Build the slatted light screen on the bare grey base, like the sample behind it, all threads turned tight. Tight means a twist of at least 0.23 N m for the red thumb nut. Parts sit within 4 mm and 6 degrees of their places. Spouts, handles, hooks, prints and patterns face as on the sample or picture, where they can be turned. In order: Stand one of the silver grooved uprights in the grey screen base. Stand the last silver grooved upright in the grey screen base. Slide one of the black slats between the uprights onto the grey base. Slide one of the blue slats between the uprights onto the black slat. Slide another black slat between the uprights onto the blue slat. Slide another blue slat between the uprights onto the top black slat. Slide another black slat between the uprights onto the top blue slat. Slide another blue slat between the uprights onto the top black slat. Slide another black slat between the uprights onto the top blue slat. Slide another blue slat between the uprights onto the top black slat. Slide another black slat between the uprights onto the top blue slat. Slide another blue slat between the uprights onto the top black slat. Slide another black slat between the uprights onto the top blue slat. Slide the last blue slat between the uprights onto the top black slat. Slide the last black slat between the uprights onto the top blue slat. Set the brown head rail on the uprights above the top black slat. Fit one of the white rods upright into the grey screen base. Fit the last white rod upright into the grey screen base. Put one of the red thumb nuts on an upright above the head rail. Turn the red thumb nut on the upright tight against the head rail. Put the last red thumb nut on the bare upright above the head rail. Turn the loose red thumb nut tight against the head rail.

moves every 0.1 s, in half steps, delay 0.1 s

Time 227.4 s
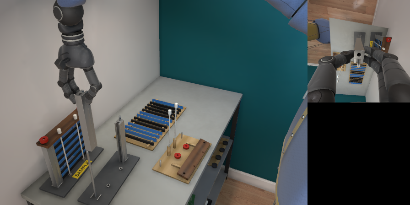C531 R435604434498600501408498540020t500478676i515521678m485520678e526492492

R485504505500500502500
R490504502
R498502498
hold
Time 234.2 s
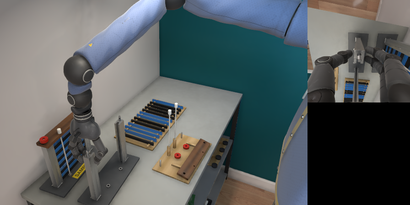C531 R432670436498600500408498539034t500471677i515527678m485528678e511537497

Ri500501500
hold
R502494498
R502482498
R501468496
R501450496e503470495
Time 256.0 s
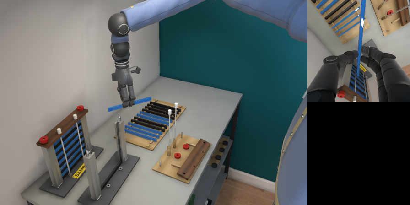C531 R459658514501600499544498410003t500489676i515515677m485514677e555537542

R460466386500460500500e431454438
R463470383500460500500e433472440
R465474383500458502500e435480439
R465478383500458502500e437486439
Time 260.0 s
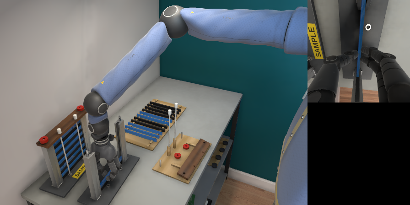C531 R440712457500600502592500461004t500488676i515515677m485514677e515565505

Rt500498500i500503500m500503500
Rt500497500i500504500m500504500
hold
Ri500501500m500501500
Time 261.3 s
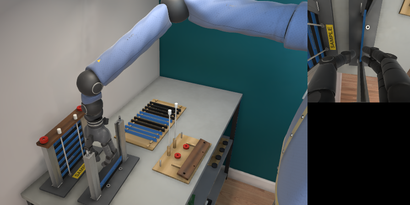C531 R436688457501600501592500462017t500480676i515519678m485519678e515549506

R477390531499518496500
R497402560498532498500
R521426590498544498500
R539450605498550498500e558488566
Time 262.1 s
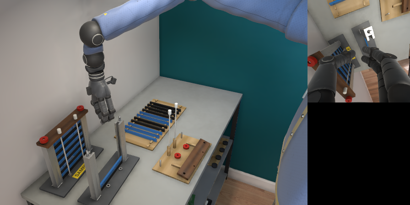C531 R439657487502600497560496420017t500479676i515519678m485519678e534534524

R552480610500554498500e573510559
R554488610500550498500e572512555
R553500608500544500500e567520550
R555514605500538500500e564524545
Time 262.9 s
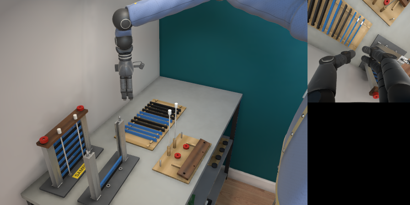C531 R462659534500600494500494400017t500479676i515519678m485519678e565540548

R557552593502518500500e548536525
R557554593502518500500e543540522
R556554591500518502500e543540520
R557554593500518502500e540538519
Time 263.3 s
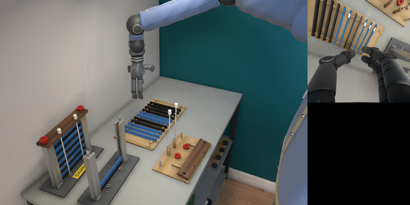C531 R472669553500600494487494401017t500479676i515519678m485519678e576547554

R557554593500518500500e531538514
R556554591502518500500e524538510
R556556591502518500500e522544510
R555550593502518502500e520540508
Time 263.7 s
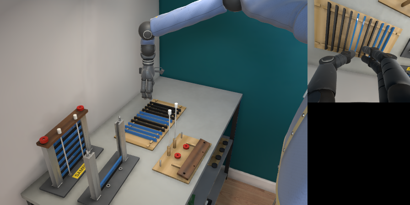C531 R484682573499600493474493404017t500479676i515519678m485519678e585554557

R559554593500518502500e514542508
R556554591500518502500
R553556583502518500500
R542554567502514500500
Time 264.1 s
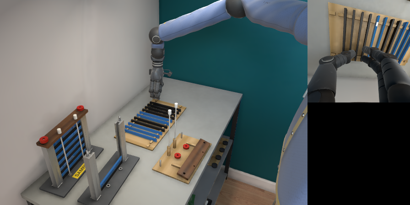C531 R498696596497600493460492409017t500479676i515519678m485519678e589562559

R529552543502510502500
R514548520
R507534505
R502514500502500500500
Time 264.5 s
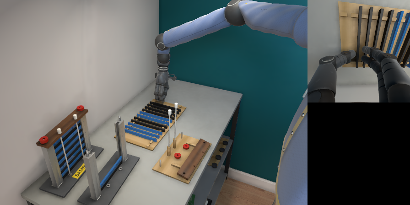C531 R504708607497600493453492412017t500479676i515519678m485519678e589570558

hold
hold
hold
R501508496t500502499i500498499m500498499
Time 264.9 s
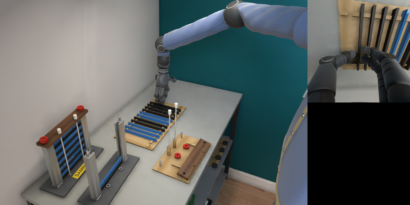C531 R504710608497600494453493412017t500479676i515519678m485519678e588572558

R499520494t500507498i500494498m500494498
R499524494t500503499i500497499m500498499
R499518496t500507497i500494498m500494498
R501516496t500497501i500502501m500502501
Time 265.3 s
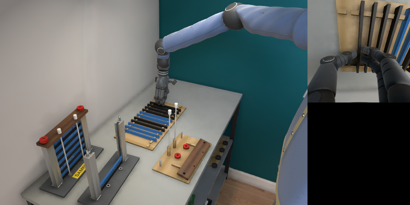C531 R504714607497600494453493412010t500483675i515515677m485515677e586574557

R501514496t500502500i500498500m500499500
Rt500500501i500500501m500501501
R502500498t500503500m500499500
Rt500503499i500498499m500498500
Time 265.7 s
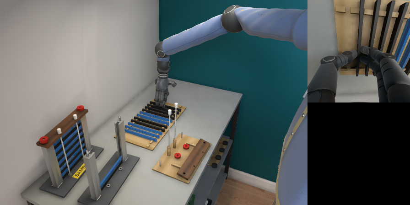C531 R504718607497600494453493412007t500485675i515514677m485514677e585576556

Rt500503499i500497499
Rt500503499m500497499
Rt500505498i500495499m500496499
Rt500506498m500495499
Rt500507497i500494498m500495498
Rt500508497i500494498m500494498
Ri500493498m500493498
Rt500509497
R502496498t500510496i500492497m500492497
R502484498
R499468496t500512495i500490496m500491496
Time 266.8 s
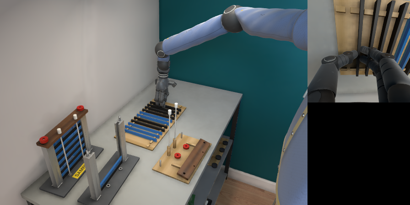C531 R504718607497600494453493412004t500486675i515513677m485513677e586576556

R499440494e501468504
R495422483500498500500t500513494i500489496m500490496
R481420453500490500500
R462432422502484498500
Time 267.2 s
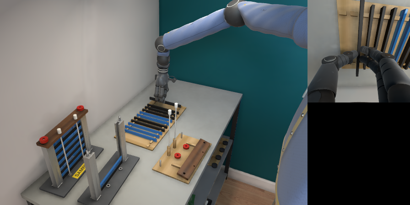C531 R503707606496600494453493412003t500487675i515512677m485512677e589569558

R454440407502480498500
R452446401500480498500e472468493
R452446401500480498500
R452446401500478498500
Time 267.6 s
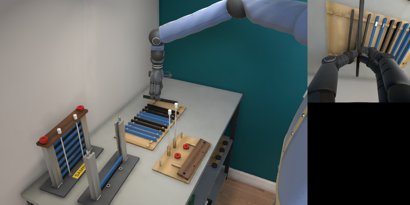C531 R494695588498600495466495406003t500487675i515512677m485512677e589560559

R452446399500476500500
R452444399500476500500
R454446399500472498500e456472484
R452448399500468498500e447470480
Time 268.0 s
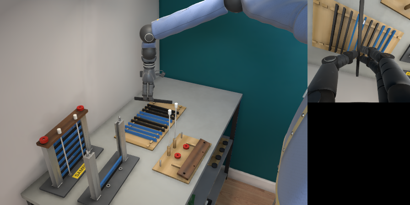C531 R484684568499600496482496402003t500487675i515512677m485512677e584553557

R452450399500466500500e447470478
R452448399500464500500
R456452399500460498500
R454448399500458500500
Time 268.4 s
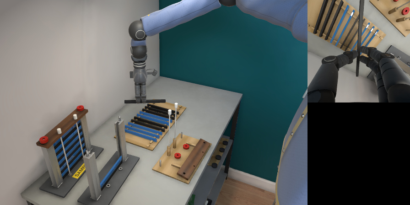C531 R474673546500600497507497400003t500487675i515512677m485512677e574546553

R456452397500456500500e441466467
R456452399502456500500
R454450397502456500500
R456452397500458500500
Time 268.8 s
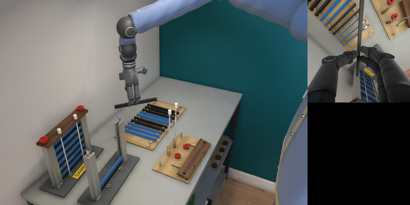C531 R464663525501600498539497408003t500487675i515512677m485512677e562538546

R458456396500460500500e438470455
R461460393500460500500
R463462391500462500500
R464468387500464500500
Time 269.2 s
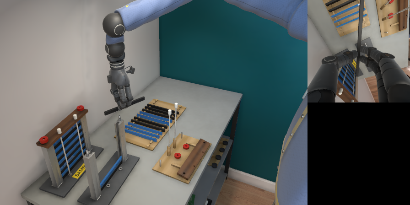C531 R454654503502600499565498424003t500487675i515512677m485512677e549530536

R465472384500466500500e436480443
R467474384500468500500
R469476384500470500500t500514494i500488495m500489496
R472482389500470502500
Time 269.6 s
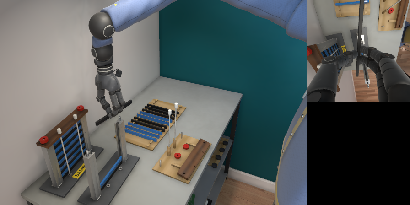C531 R447649479502600500582498443003t500487675i515512677m485512677e537525524

R478494407500474502500
R484508426500482500500e459504457
R489528453498490500500
R493540477498494500500
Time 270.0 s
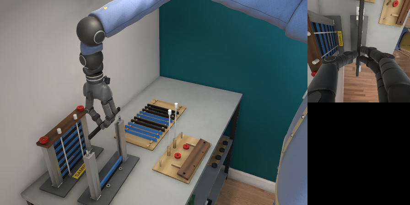C531 R442648459502600501591499459003t500487675i515512677m485512677e526524513

R501544494
R504538497
R502522498
hold
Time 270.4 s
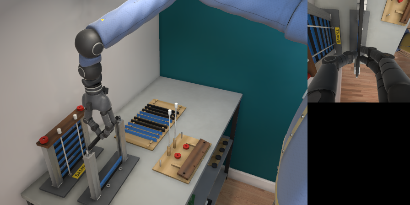C531 R441657457502600500592498462003t500487675i515512677m485512677e523530512

hold
hold
R502500498
R502502498500500498500
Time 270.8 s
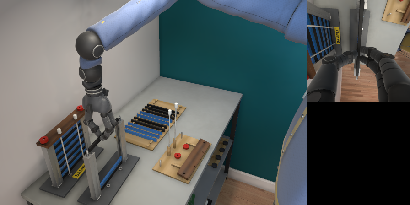C531 R441658456502600500592499462003t500487675i515512677m485512677e523530512

R502502498499500496500
R500502498
R500504498500502498500
R502506498
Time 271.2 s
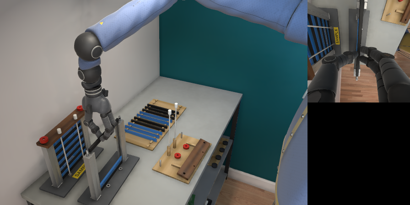C531 R441659457503600499592497462003t500487675i515512677m485512677e522531511

R501510496500500498500
R501516496
R501532496
R502550498
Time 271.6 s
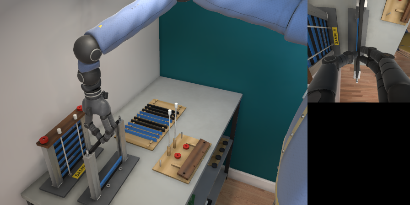C531 R441662457505600499592495461003t500487675i515512677m485512677e522534511

R502574498e487550494
R502590498e484556491
R502596498
R500596498
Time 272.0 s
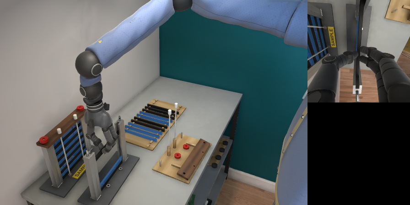C531 R441677457505600499592495461003t500487675i515512677m485512677e519543509

R501596496
R502592498
R502574498
R502554498
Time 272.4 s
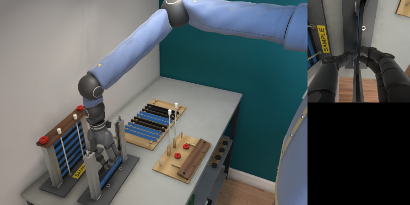C531 R440698457505600499592495461003t500487675i515512677m485512677e516557507

R502536498e494528491
R502522498e494516491
R502508498
R501500496
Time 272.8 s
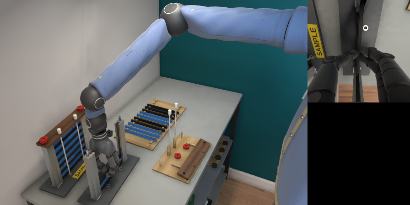C531 R441708457505600499592495461003t500487675i515512677m485512677e515563505

hold
hold
Rt500511496i500491497m500492497
Rt500504499i500497499m500497499
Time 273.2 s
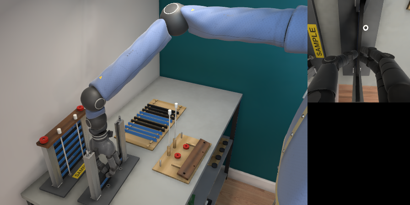C531 R441708457504600499592495461003t500487675i515512677m485512677e515563505

Rt500499500i500501500m500501500
Rt500498500i500502500m500502500
Rt500497500i500503500m500503500
hold
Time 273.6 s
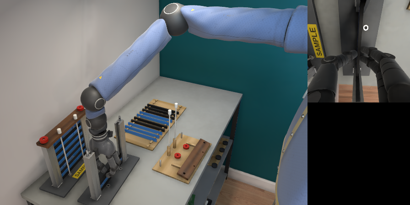C531 R441708457504600499592496461007t500485676i515514677m485514677e515563505

R502498498i500502500m500502500
hold
R502494498t500499500i500502500m500502500
R502476498t500498500i500502500
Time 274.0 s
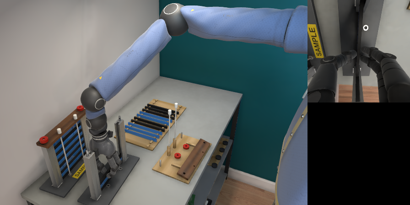C531 R441708457505600499592495461011t500483676i515516677m485516677e515563505

R500452498m500502501
R494424503500504500500t500498501i500502501
R490406510500508500500
R479396520500514502500m500501500
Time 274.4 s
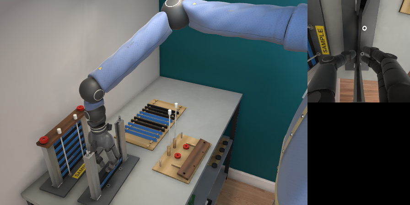C531 R440697458504600499591496459016t500480676i515518678m485518678e516558507

R469394528502520502500e510444508
R468400543502526502500e512450510
R470406557502532502500e517456515
R483426579502536502500e525470526
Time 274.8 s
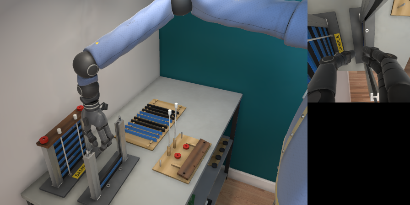C531 R434675466502600499583498445017t500480677i515519678m485519678e520545511

R494450595502538502500e533482534
R505470609502540502500
R511488612502540502500
R517502611502542502500
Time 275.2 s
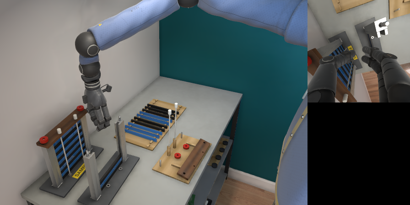C531 R433666487500600500564500423017t500480677i515519678m485519678e527540519

R526514605502546502500
R537528599504552501500
R548542591504554501500e545540544
R557558574502556500500e547546544
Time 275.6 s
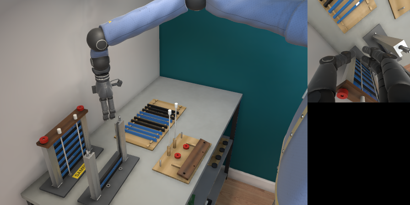C531 R437669508500600501538501407017t500480677i515519678m485519678e537545529

R562568565502556500500e544554538
R564574555502556500500e546562536
R565576553502556502500e550562537
R564576549502554502500e547558532
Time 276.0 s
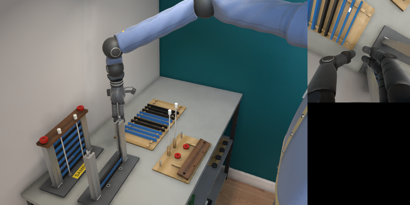C531 R450684523501600502497502400017t500480677i515519678m485519678e548555539

R562572547502552500500
R552572535500542500500
R537566525500530500500
R521556514502518500500
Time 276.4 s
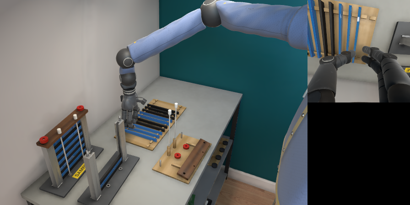C531 R463700533501600502461503408017t500480677i515519678m485519678e558566545

R509542504
R502522498500502502500
R502504498
hold
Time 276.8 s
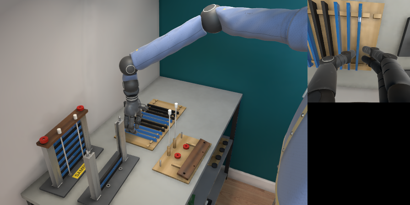C531 R465711535502600503453503412017t500480677i515519678m485519678e559573545

hold
hold
hold
R500510498t500503499i500498499m500499500
R500522498t500508497i500494498m500495498
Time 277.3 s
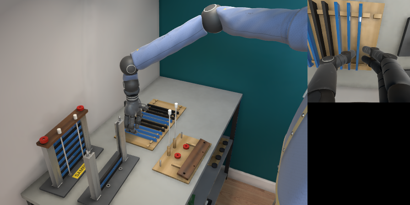C531 R466710536501600503453503412017t500480677i515519678m485519678e560573545

R502524498t500503499i500497499m500498499
R502518498t500507497i500494498m500494498
R504516497t500497502i500501501m500501501
R502514498t500496502i500502501
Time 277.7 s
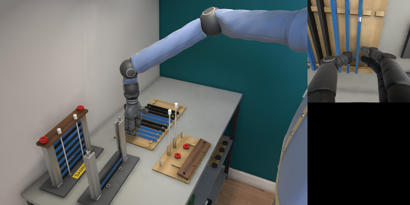C531 R465715536501600502453503412007t500485675i515515677m485516677e559576544

R502510498t500494503
Rt500493504m500501501
Rt500492504
hold
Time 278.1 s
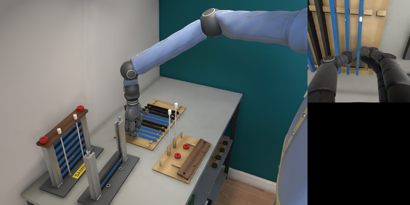C531 R466717536501600503453503412010t500484675i515516678m485517678e558577544

hold
hold
Rt500504500i500497500m500496500
Rt500507499i500496500m500495500
Rt500507499i500496500m500495500
